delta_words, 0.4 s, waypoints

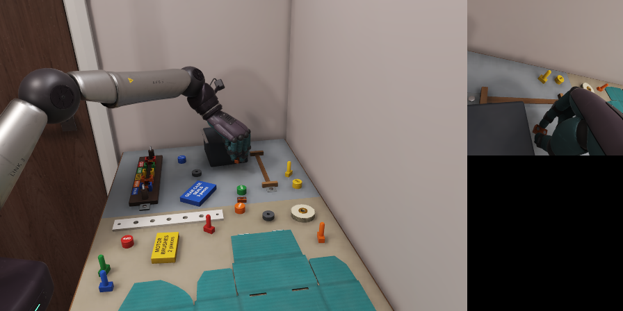R -3 441 861, 3 100 5, 89 -1 -45, 1, tips 15 36 124, 16 59 125, 7 45 65, -10 42 57, -22 41 53. Base. Camera 483, -1 45 89, 100 3 0

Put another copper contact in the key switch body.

R left 51 up 26 near 1 ccw 28 close 1t501507498i501494498m500500500r500500500l500500500 B500500500
